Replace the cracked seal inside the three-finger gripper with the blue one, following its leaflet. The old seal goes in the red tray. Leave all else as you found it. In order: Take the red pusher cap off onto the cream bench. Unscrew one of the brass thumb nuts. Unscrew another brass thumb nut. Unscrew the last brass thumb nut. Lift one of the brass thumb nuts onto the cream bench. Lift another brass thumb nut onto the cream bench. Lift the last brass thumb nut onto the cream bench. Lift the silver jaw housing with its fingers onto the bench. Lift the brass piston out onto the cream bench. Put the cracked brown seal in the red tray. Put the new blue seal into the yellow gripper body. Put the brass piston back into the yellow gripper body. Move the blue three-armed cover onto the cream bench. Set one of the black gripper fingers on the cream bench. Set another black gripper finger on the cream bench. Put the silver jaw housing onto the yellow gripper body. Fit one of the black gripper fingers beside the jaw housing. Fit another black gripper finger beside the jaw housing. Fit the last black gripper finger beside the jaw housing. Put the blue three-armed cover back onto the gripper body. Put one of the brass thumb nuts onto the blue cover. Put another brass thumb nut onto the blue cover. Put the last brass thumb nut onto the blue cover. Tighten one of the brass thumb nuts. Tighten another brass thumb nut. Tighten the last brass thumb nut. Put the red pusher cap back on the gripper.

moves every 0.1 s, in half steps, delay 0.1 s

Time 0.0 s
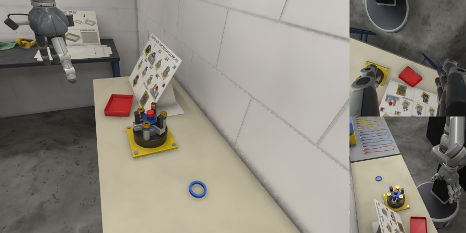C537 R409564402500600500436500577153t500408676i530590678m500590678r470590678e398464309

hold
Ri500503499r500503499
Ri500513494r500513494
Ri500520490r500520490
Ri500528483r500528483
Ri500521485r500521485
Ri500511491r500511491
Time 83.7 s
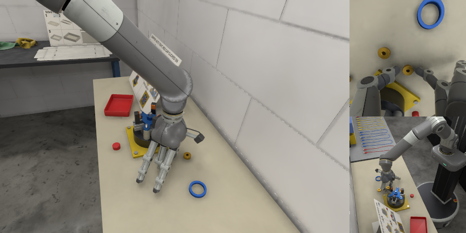C537 R502623357500600499451499413038t500468675i530620661m500529678r470622660e428492337

Rr500502498
Ri500503498
R499500502t500497501
R499480502
R499454502t500496501m500502501
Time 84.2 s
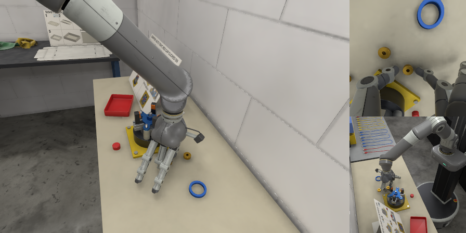C537 R502621357499600498451498413041t500465677i530625657m500529678r470624657e428491337

R498426503t500500499
R496412507500498500500t500498499m500506500
R494410513499496502500t500496499m500508500
R490416520499494502500t500498500m500504500
R484430525499492502500t500491500m500510500
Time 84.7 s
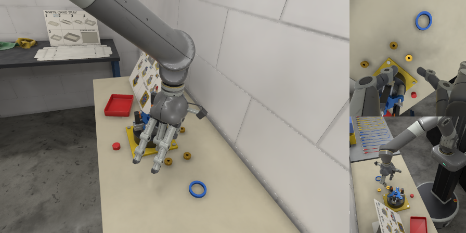C537 R500598360500600499453499412051t500462676i530625657m500536678r470624657e419482331

R480444532500488500500t500496500m500504500
R480458535500488500500t500489500m500511500
R478470538499488502500t500496500m500503500
R477480540499486502500t500490500m500510500
R475488539500486500500t500496500m500503500
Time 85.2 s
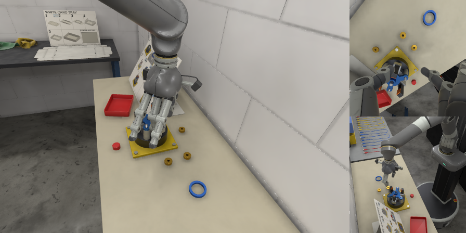C537 R494587370500600498464498407070t500453676i530625657m500546678r470624657e414479330

R475494539500488500500t500489500m500511500
R477498540500488500500t500483500m500516500
R477502540502486501500t500476500m500523500
R475504539502486501500t500475500m500526500
R476504537500488500500t500480499m500519499
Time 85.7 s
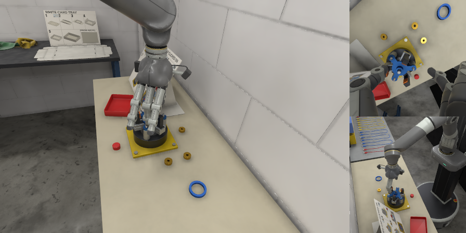C537 R487587381500600499476499403121t500428677i530625657m500572679r470624657e411479333

R479502537500488500500t500487499
R483496527500492500500
R490490515500494500500
R496490507m500501500
hold
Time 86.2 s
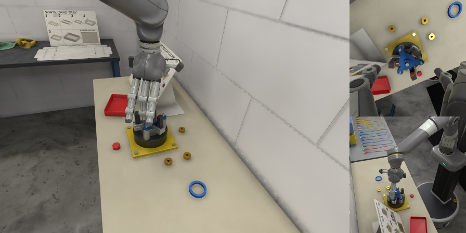C537 R484586387500600498483498401143t500416676i530625657m500582678r470624657e410480334

hold
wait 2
Rt500499501i500495504m500501500r500496504
Rt500496501i500484512m500504501r500485512
Rt500494500i500474517m500506500r500474517
Rt500494500i500472516m500506500r500471517
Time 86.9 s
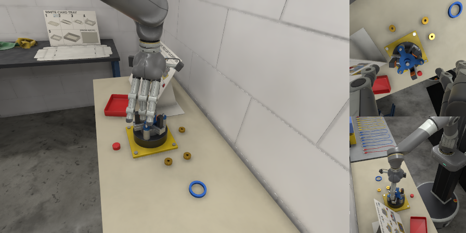C537 R484586387500600498483498401153t500411676i530610668m500587678r470611668e410480334

hold
hold
hold
hold
R500504500t500504500i500494501m500495500r500495500
R501510503t500505500r500494500
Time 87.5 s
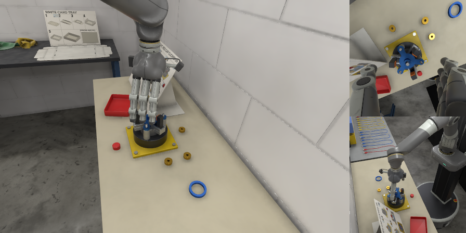C537 R484586387500600498483498401153t500407676i530591678m500590678r470591678e410480334

R501516503i500495500m500495500
R501522503t500503500i500496500m500496500r500496500
R500538500t500504500i500497500r500496500
R500554500t500503501i500499500r500498500
R500564500t500516504i500492502m500492502r500492502
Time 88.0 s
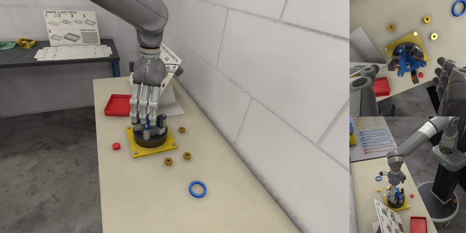C537 R484593388500600498483498401145t500415676i530582679m500582678r470582678e412483338

R499562497t500502500i500499500m500499500r500499500
R499546497t500513503i500493502m500493502r500493502
R500528500t500494498i500503499m500503499r500503499
R500514500t500494498
Rt500492497i500504498
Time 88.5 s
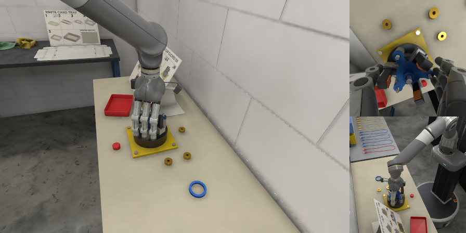C537 R484606388500600498483498401134t500422678i530579680m500578679r470578679e414487341

hold
Rt500504499i500498500m500497500r500497500
Rt500507500i500495500
Rt500505500m500496500r500496500
Ri500496500m500496500r500497500
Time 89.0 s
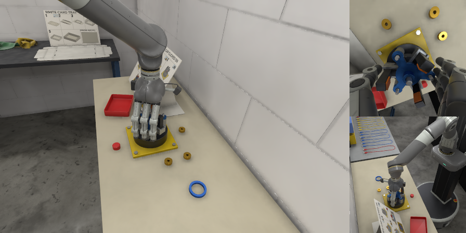C537 R484606388500600498483498401131t500422676i530576678m500576679r470576679e414487341

Rt500501499i500496499r500497499
Rt500501499i500496499m500497499r500497499
Rt500502500i500495500m500497500r500496500
Rt500503500i500494500m500496499r500495500
Rt500504500i500494500m500495500r500495500
Rt500504500i500494500m500501500r500495500
Rt500504500i500494500m500501500r500495500
Rt500503500i500494500r500495500
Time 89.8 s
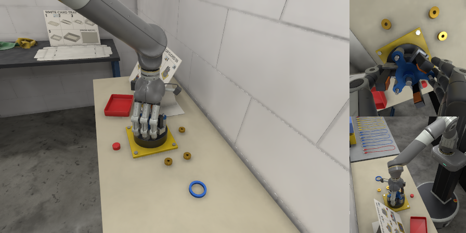C537 R484606388500600498483498401122t500427676i530565678m500573678r470568678e414487341

Rt500501500i500494500r500495500
Rt500498500i500494500r500495500
Ri500494500r500495500
Ri500494500r500495500
Ri500494500r500495500
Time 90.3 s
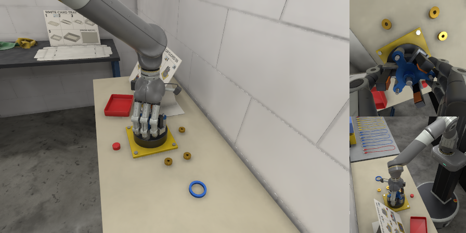C537 R484606388500600498483498401123t500427676i530556678m500573678r470560678e414487341

Ri500494500r500495500
Ri500494500r500495500
Ri500495500r500495500
Ri500495500r500495500
Ri500495500r500495500
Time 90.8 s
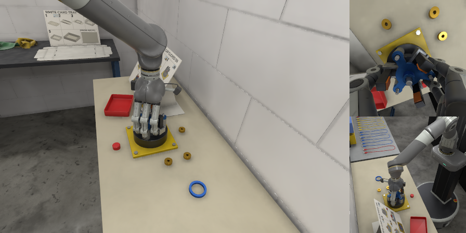C537 R484606388500600498483498401124t500426676i530548678m500573678r470553678e414487341

Ri500500501r500495500
Ri500501500r500495500
Rr500495500
Rr500495500
Rt500509500i500499500m500498500r500499500
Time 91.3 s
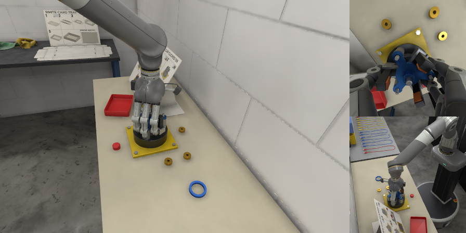C537 R484606388500600498483498401124t500426676i530549678m500573678r470546678e414487341

Rt500526500i500491499m500490501r500492499
Rt500542497i500483498m500481502r500484497
Rt500552493i500476496m500473502r500475495
Rt500550493
Rt500551492i500474495m500470501r500473495
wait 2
R499490497
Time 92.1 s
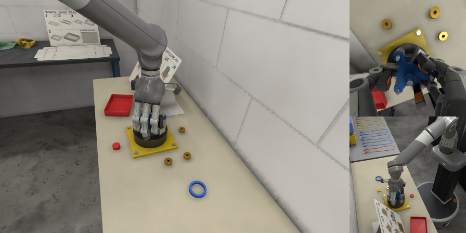C537 R484607388500600498484498401116t500433675i530548678m500572678r470546678e414487341

R499478497
R499464497
R499450497
R499444497
R499438497
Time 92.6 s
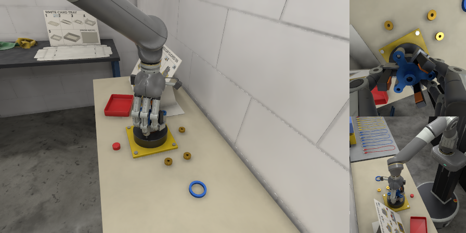C537 R484599388500600498484498401116t500433675i530547678m500572678r470546678e412484338

R499426497
R499426497
R499436494
R500450488500500500500
R503468469
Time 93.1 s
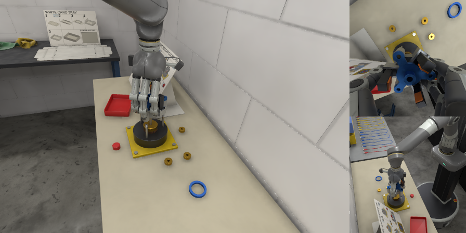C537 R484583387500600499483499401116t500433675i530548678m500572678r470546678e409479333

R503486443
R505500425
R504508419
R504514419
R505520418
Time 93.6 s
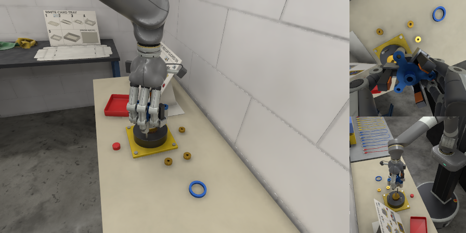C537 R485585367500600499483499401116t500433675i530548678m500572678r470546678e408473323

R504524419
R504526422
R503530424
R504536427
R502542433
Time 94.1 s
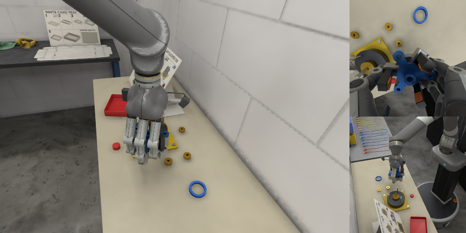C537 R486595346500600499483499401116t500433675i530548678m500572678r470546678e410470317

R504548438
R503558447
R501562461e536516506
R498556477
R499546490
